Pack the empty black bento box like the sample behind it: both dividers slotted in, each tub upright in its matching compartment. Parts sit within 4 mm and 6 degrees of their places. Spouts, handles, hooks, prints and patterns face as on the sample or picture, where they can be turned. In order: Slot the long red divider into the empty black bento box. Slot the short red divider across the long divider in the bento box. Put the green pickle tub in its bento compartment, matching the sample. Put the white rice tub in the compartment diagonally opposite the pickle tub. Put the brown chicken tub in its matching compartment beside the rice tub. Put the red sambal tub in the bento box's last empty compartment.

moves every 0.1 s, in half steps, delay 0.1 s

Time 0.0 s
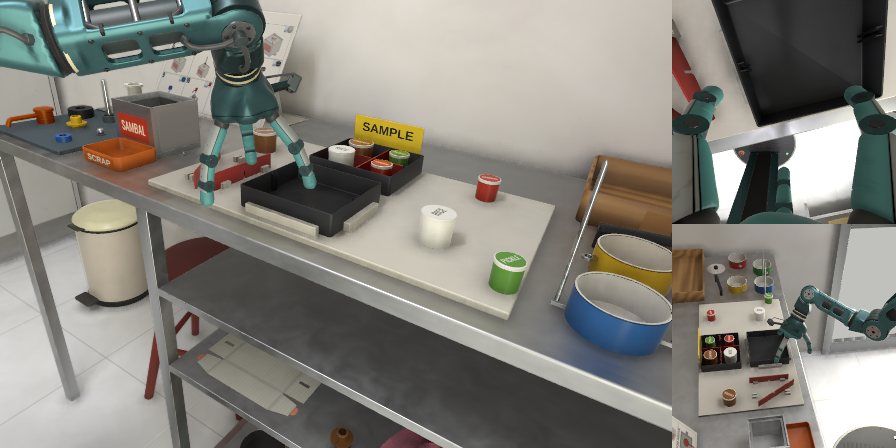C528 R476565406513599506527503404148t500416653i573542653m427542653e411513364

hold
R497496498t500506500i495497500m505497500
R492488495t500512500i490494500m510494500
R481478488i490494500m510494500
R473470483t500509500i491495500m509495500
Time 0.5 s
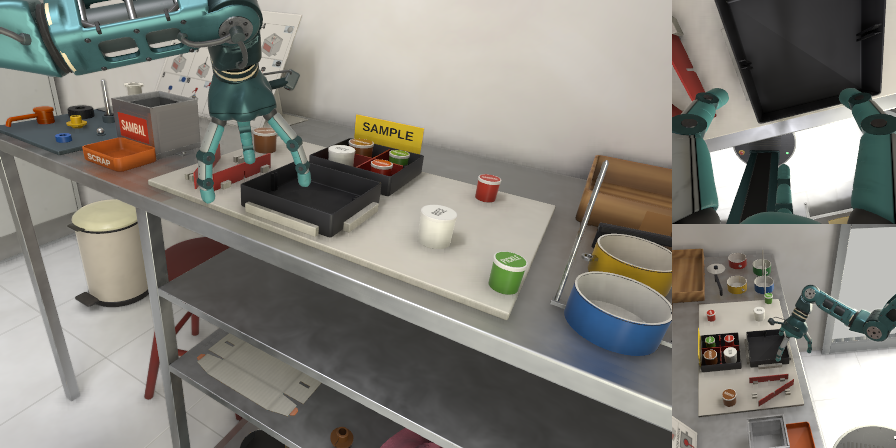C528 R475563405513599506527503404131t500426653i564537653m436537653e410514363

R467470482t500506500i491495500m509495500
R467472482t500505500i491495500m509495500
R472482485t500505500i491495500m509495500
R480492487t500507500i491495500m509495500
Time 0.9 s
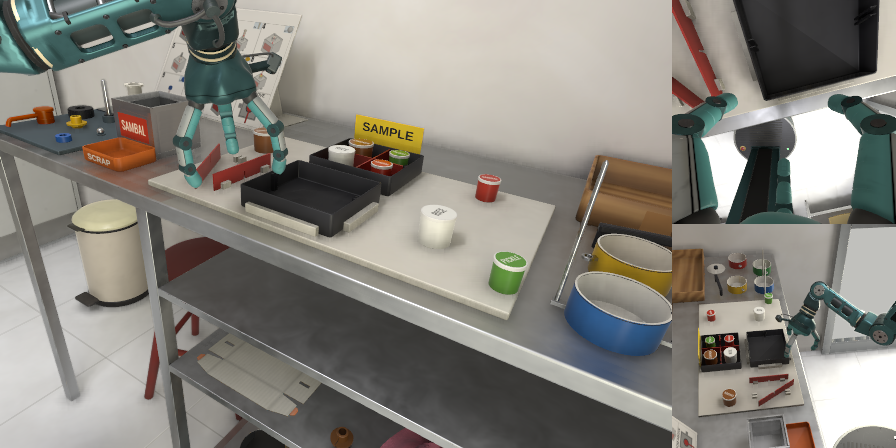C528 R468558401513599506527503404111t500433653i554531653m446531653e404516361

R488498493t500508500i490495500m510495500
Rt500508500i490494500m510494500
Rt500508500i490494500m510494500
Rt500508500i490494500m510494500
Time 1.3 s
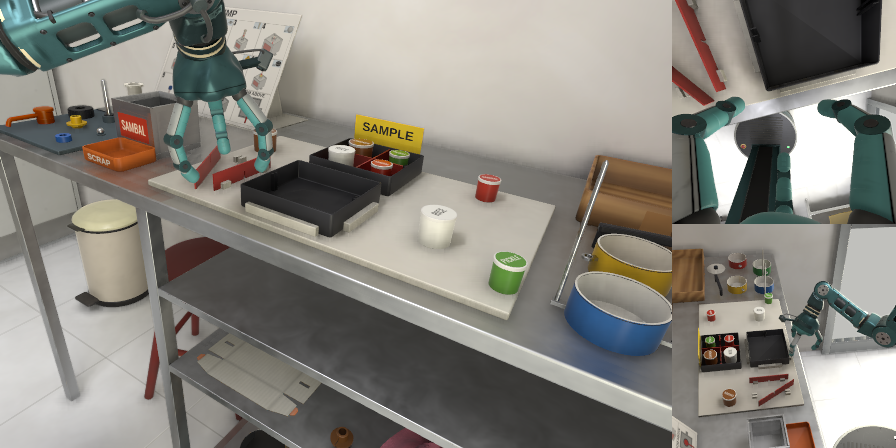C528 R466557400513599506526503404088t500443653i543525653m457525653e403517360

Rt500508500i490494500m510494500
Rt500508500i489494500m511494500
Rt500511500i489494500m511494500
Rt500512500i489494500m511494500
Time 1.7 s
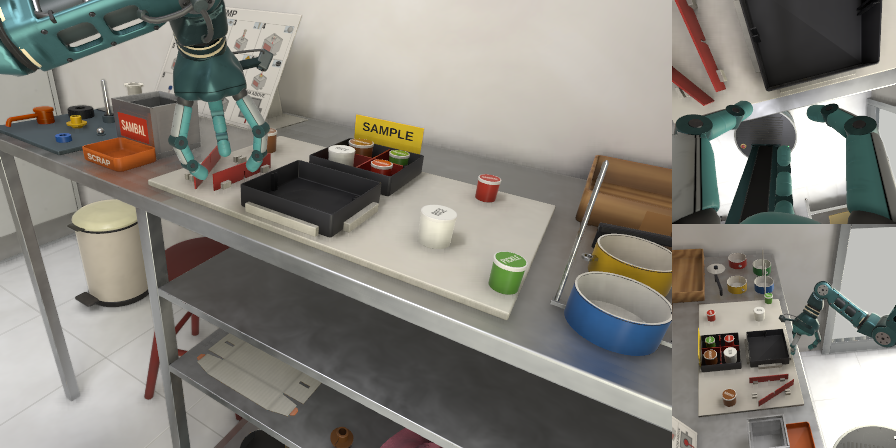C528 R466557400513599506526503404062t500453653i531518653m469518653e403517361

Rt500512500i489493500m511493500 B500500496
Rt500513499i490494499m510494499 B500500487
Rt500513499i494497499m506497499 B500500474
R501500498t500513500i496498500m504498500 B500500462
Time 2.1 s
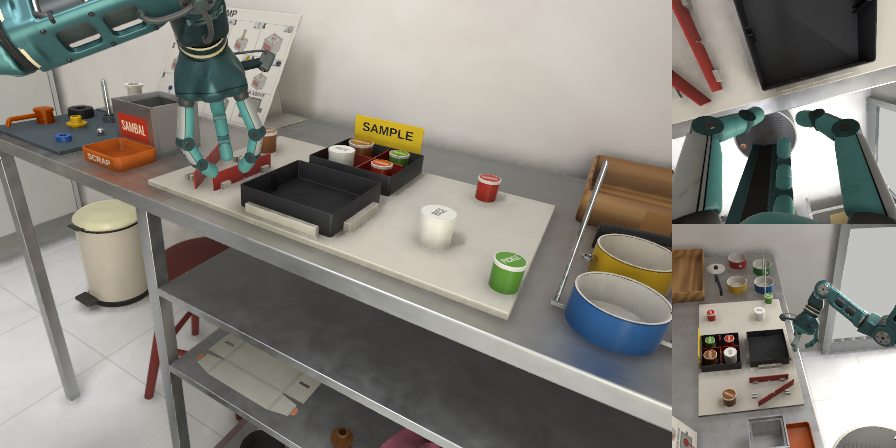C528 R468557397513599506523502403034t500469652i520511652m480511652e404517359

Ri499500500m501500500 B500500452
Rt500503499i491495497m509495497 B500500443
R501500498t500501500i499499500m501499500 B500500434
Rt500503499i497498499m503498499 B500500427
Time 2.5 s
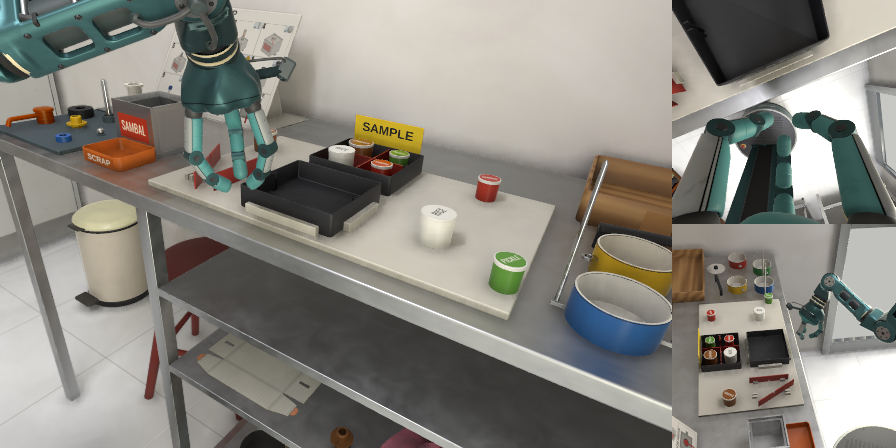C528 R476557380513599504508502400021t500476652i514508651m486508651e406517353

Rt500510497i493496496m508496496 B500500422
Rt500502500i502501501m498501501 B500500419
R501500498t500500501 B500500417
B500500416
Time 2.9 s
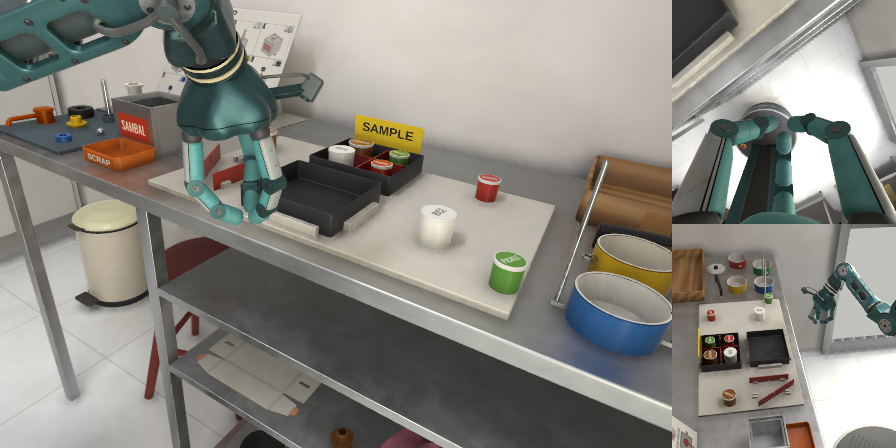C528 R483557353514599500485503401018t500481652i514508651m486508651e408517343

Ri503502501 B500500418
B500500421
B500500426
B500500433
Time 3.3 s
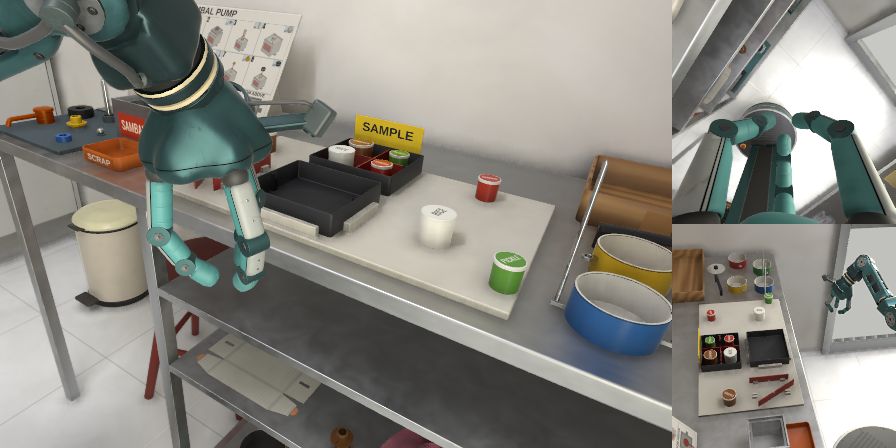C528 R483557326514599497463503407023t500480652i517510652m483510653e408516333

B500500441
R500500502 B500500450
B500500461
B500500472
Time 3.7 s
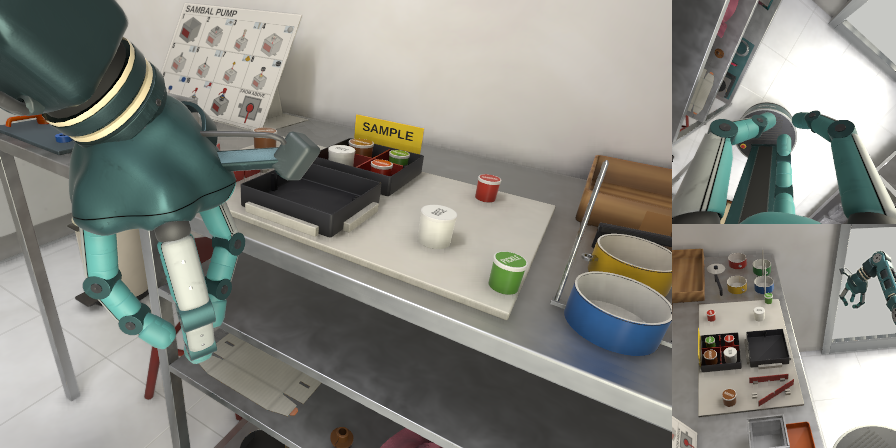C528 R479557309513599495450503414023t500480652i517510652m483510653e406516327

R500500502 B500500484
R501500504 B502500494
B510500500
R501500502 B523500501
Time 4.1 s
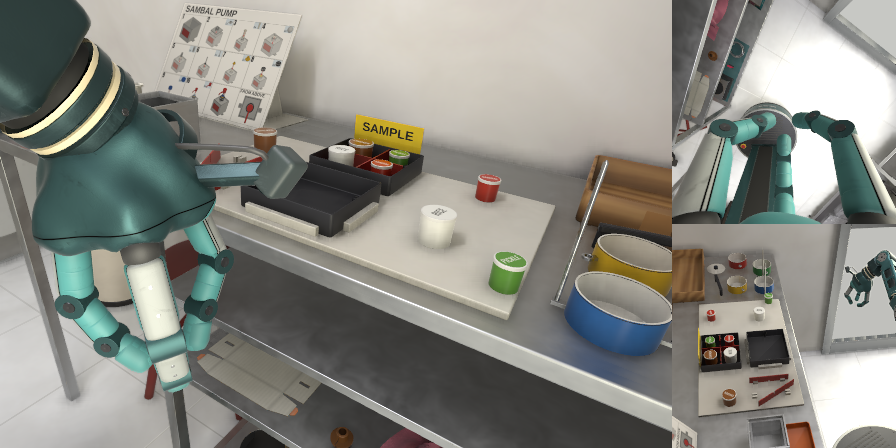C528 R479557306513599495447503415023t500480652i517510652m483510653e407517326

B538500501
B550500500
B558500500
B563500500
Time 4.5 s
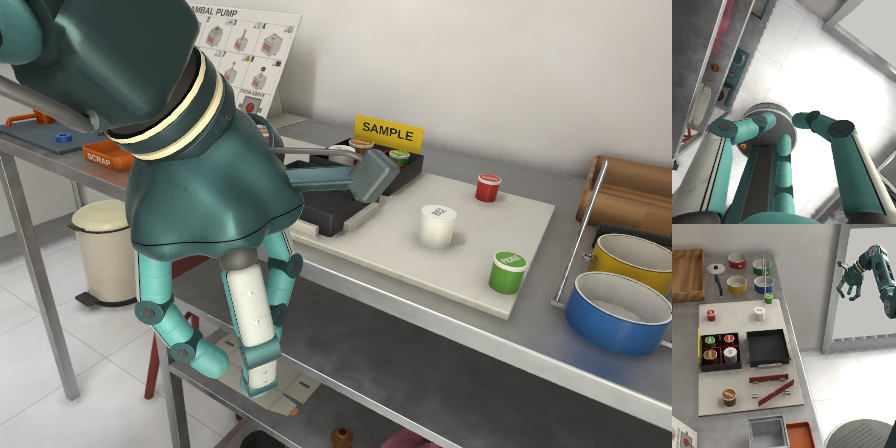C528 R498557304513599495447503415023t500480652i517510652m483510653e426517324

B566500500
B564500500
B559500500
B551500500
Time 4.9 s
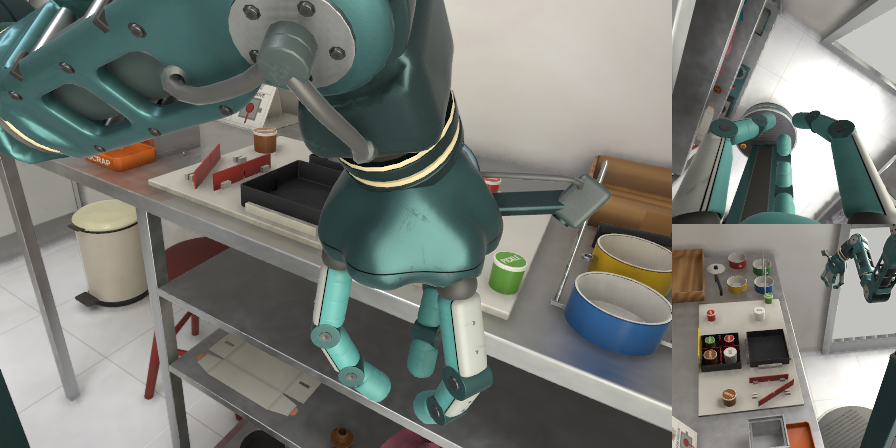C528 R525558302513599495447502415023t500480652i517510652m483510653e452517322

B540500500
B527500500
B513500500
B503500503
